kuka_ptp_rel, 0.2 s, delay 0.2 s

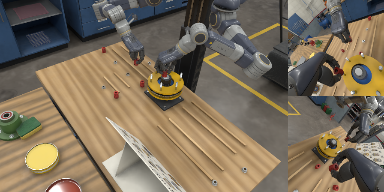R joints 43 74 -74 103 97 -77 -31, 412 -59 187, 0 0 -100, 3 100 0, 17, tips 15 30 124, 23 62 125, 6 62 125, -10 43 56, -22 42 51. L joints 55 75 -69 113 84 -78 -1, 430 126 220, 1 0 -100, -57 82 0, 17, tips 15 -30 124, 24 -62 125, 6 -62 125, -10 -43 56, -22 -41 51. Torso joints 622. Base. Camera 1191 560 896, -58 -42 -70, -61 79 4

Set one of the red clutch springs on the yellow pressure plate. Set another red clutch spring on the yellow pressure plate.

R: PTP_REL {A1 -6.71, A2 1.72, A3 0.75, A4 -0.58, A5 1.37, A6 -0.31, A7 -0.22}
R: GRIP(2.0)
L: PTP_REL {A1 5.34, A2 -1.55, A3 0.01, A4 2.62, A5 0.73, A6 -0.91, A7 -1.39}
L: GRIP(2.6)
